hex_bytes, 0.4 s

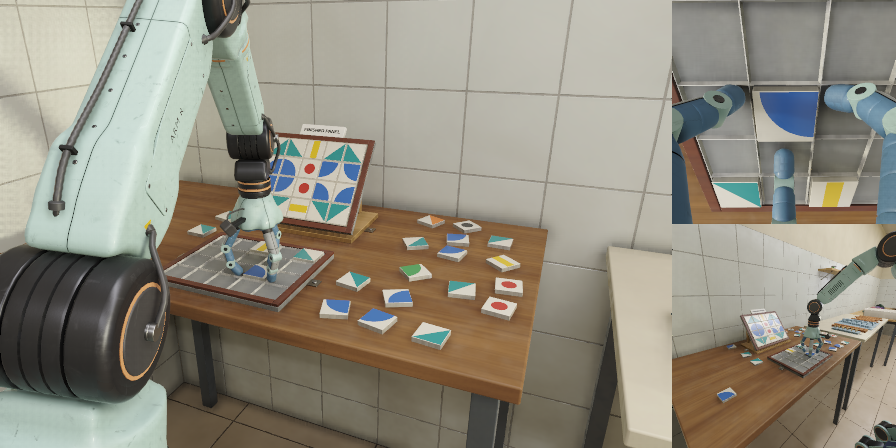R -151 443 892, 0 100 1, -58 0 81, 65, tips 0 -41 147, 36 21 147, -34 20 147. Base. Camera 471, 0 37 93, 100 1 0

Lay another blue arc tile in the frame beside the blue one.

7EC7EC79980881B7E38758008008007EF7F37FE800800800800800800
